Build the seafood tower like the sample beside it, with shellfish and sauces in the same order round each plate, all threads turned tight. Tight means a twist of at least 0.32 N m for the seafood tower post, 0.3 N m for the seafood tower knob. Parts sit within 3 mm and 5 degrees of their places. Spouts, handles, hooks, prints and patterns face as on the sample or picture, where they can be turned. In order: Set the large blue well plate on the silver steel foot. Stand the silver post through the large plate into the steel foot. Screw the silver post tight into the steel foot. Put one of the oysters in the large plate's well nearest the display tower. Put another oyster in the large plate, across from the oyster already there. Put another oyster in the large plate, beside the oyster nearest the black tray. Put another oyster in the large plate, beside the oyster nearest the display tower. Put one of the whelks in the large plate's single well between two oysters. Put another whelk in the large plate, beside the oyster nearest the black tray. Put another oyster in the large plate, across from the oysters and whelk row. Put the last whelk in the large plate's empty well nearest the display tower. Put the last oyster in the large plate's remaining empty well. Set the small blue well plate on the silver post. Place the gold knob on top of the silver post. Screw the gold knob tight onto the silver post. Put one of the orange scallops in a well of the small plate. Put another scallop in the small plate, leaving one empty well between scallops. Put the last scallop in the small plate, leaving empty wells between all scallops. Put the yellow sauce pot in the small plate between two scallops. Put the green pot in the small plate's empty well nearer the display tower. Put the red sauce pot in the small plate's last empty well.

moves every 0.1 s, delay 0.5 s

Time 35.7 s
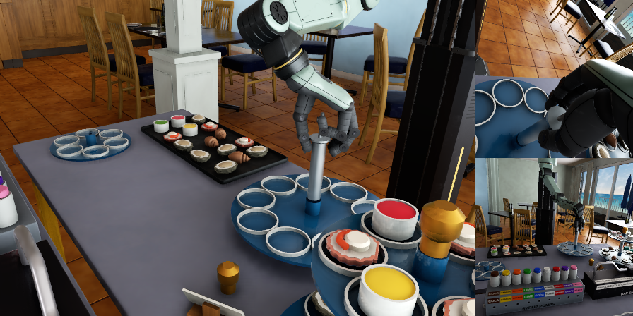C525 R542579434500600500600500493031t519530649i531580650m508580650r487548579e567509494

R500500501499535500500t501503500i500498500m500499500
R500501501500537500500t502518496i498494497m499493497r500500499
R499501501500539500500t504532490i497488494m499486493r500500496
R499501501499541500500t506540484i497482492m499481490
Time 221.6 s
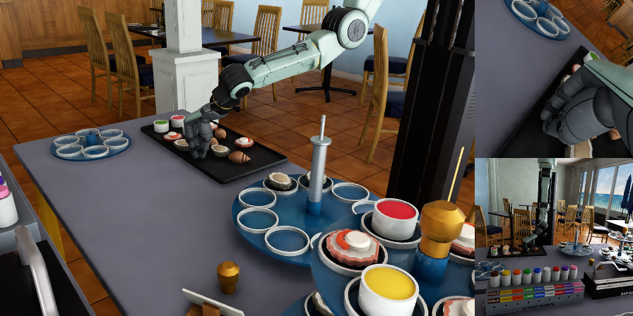C525 R474623519500600500427500568000t520548648i531561650m508561649r487548579e573537535

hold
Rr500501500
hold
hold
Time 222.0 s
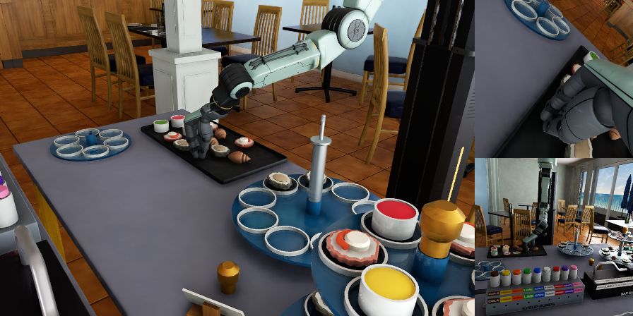C525 R474623519500600500427500568000t520548649i530561650m508561650r487548574e573537535

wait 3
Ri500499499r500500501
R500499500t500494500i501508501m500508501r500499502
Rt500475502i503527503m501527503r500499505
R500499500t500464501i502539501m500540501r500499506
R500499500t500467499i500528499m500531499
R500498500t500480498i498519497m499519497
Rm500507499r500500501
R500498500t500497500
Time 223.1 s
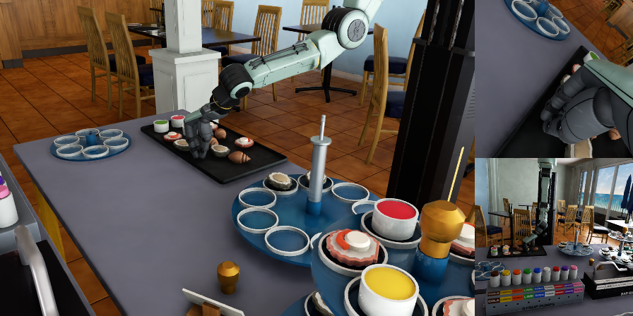C525 R474623519500600500427500568000t520548648i530562650m508562650r487550573e573537535

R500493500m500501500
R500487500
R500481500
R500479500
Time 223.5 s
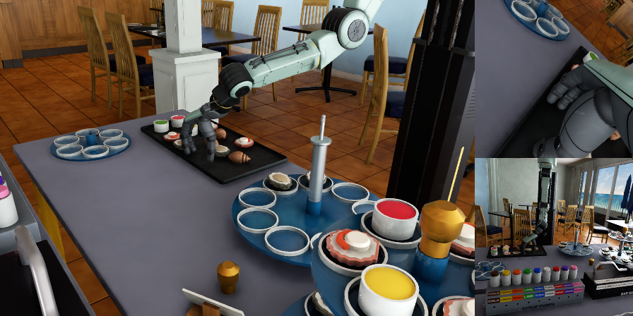C525 R474622519500600500427500568070t520511649i532599651m508601650r487549579e573537535

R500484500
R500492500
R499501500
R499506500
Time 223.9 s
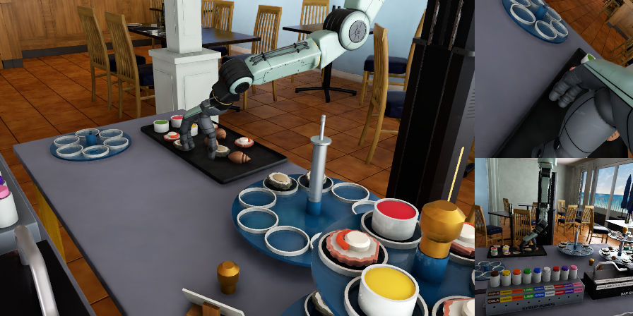C525 R474619518500600500427500568077t519508649i531604650m508604650r487549580e574538536

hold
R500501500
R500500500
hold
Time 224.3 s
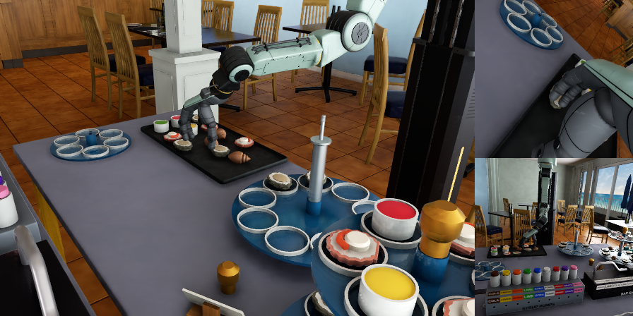C525 R474612519500600500427500568077t519508649i531604650m508604650r487549580e576539536

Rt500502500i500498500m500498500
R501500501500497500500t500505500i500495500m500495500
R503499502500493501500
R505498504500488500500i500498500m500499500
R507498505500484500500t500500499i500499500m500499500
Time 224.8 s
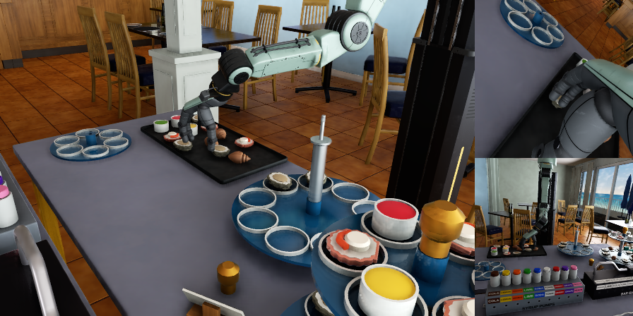C525 R474614519500600500427500568077t519508649i531604650m508604650r487549580e575538536

R508497505500483500500t500501500i500499500m500499500
R508497506500482500500t500506500i500496500m500496500r500500498
R507497506500481501500t500501500i500499500m500499500r500499500
R507498505500481500500i500501500r500500501
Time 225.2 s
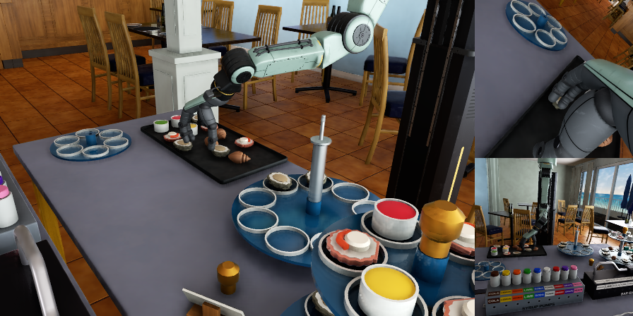C525 R475614519500600500422500562069t520512649i531600650m508600650r487549580e578540538

R507498505500482500500i500502500r500500501
R508498506500482500500m500501500
R508499506499482500500
R507498506499481500500
